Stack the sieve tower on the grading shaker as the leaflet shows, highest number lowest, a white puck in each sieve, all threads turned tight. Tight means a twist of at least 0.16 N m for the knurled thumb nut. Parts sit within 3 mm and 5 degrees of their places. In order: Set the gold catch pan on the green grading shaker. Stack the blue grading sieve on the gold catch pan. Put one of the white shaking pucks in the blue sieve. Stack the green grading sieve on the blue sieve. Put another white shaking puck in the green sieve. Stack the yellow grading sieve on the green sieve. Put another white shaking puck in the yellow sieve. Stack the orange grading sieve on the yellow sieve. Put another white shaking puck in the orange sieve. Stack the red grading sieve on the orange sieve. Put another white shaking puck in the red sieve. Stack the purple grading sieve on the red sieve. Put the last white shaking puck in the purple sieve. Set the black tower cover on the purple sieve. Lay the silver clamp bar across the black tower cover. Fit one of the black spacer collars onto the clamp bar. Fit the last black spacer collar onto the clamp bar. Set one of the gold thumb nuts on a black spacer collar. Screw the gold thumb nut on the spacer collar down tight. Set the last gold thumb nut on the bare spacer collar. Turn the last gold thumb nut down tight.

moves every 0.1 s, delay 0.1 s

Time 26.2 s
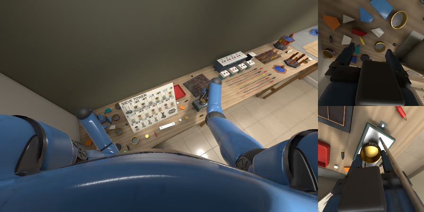C561 R598699371500600500590500457057e573629296 L399686306500600500579500561094e446651245

R500502495
R502502495
R503502496
R504502498
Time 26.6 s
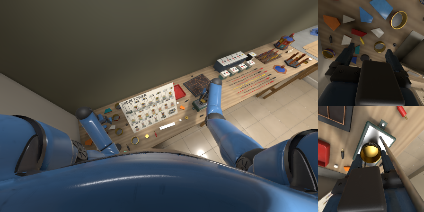C561 R598699370500600501590500457057e573629295 L399687306500600500579500561094e446651245

R505502500
R504502502
R502502504
R500502505
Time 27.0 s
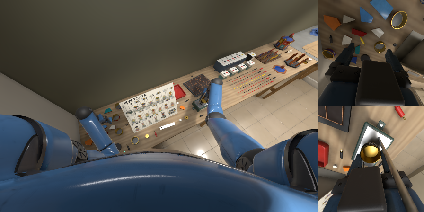C561 R599699371500600500590500457057e574628297 L399687306500600500579500561094e446651245

R498502504
R496502502
R495502500
R495502498
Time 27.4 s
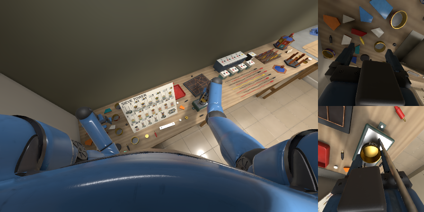C561 R598699372500600500590500457057e573628297 L399686306500600500579500561094e446651245

R498502497
R501502497
R502502497
hold
